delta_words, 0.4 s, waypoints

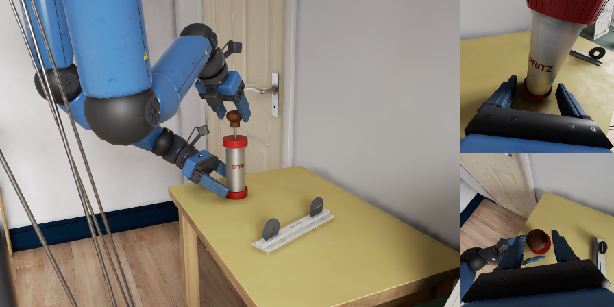R 5 206 985, 32 77 56, 87 0 -49, 57. L -5 396 999, 82 42 -38, -42 0 -91, 80. Camera 421, 0 30 95, 100 2 0

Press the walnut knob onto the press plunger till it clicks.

R left 23 up 57 near 41 L left 44 up 22 away 18 tipaway 0
